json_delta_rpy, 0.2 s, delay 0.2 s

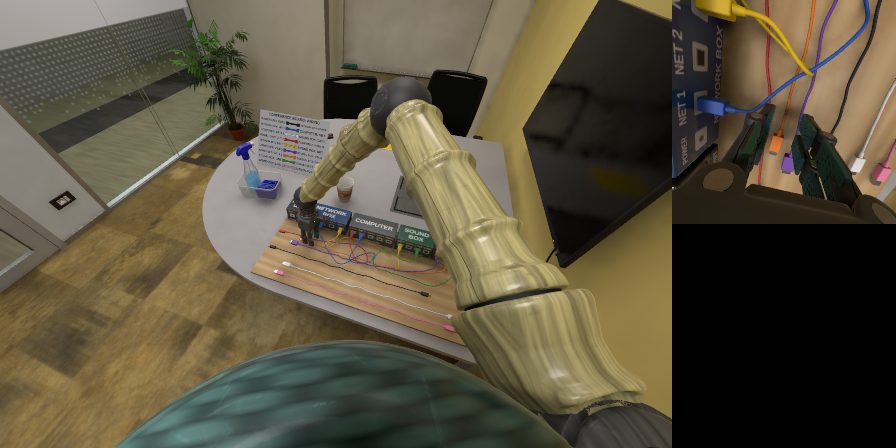R 789 -3 55, 0 0 -100, -84 54 0, 33. Camera 127 -12 887, 65 -10 -75, -15 -99 0

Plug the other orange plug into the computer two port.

{"arm": {"position": {"x": 0.0, "y": -0.5, "z": -0.1}}}
